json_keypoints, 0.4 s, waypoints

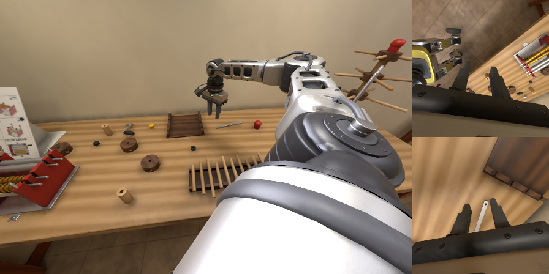R 409 -541 957, 0 1 -100, 99 -10 0, 37. L 360 215 1267, 0 0 -100, 98 -17 0, 37. Base. Head -52 42. Camera 91 -66 1323, 45 -59 -67, -79 -61 0
{"right": {"points": [408.1, -542.0, 1076.7, 380.2, -538.5, 956.6, 436.8, -544.2, 956.8]}, "left": {"points": [359.6, 215.1, 1387.1, 387.8, 210.2, 1267.1, 331.9, 220.1, 1267.0]}, "base": [0.0, 0.0, 0.000], "head": [-0.915, 0.735]}

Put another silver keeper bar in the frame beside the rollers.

{"right": {"points": [364.2, -657.1, 1030.6, 340.3, -641.4, 910.6, 387.4, -673.4, 910.5]}, "left": {"points": [359.7, 215.1, 1387.0, 387.9, 210.3, 1267.1, 332.0, 220.2, 1267.0]}, "head": [-0.913, 0.735]}
